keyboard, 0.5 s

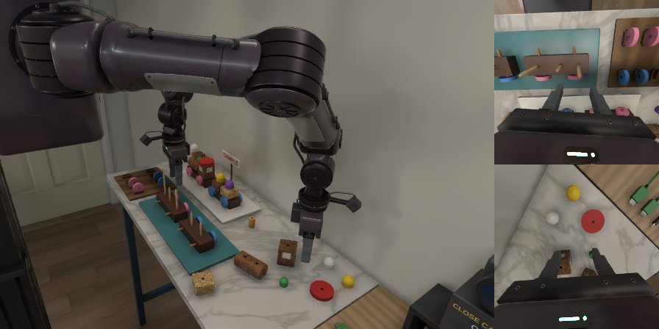R 165 517 626, 0 100 0, -21 0 -98, 57. L -208 505 937, 0 100 0, -47 0 88, 50. Base. Camera 604, 2 43 90, 100 -4 0

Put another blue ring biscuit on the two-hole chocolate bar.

L> a18 r44 w27 e20
